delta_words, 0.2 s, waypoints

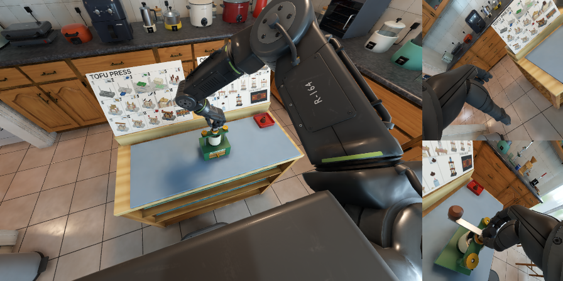R 17 463 416, 0 100 0, 98 0 19, 21, tips 13 23 104, 20 57 105, 5 56 105, -8 36 47, -18 35 43. L -546 280 44, 0 100 0, 29 0 -96, 81, tips 13 10 103, 18 -89 104, 3 -89 105, -11 -90 102, -24 -88 86. Base. Head -17 54. Camera 1466, 0 81 58, 100 0 0

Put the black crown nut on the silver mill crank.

R left 1 ccw 7 open 2t500499500i500501500m500501500r500500500l500500501 L right 0 B500500500
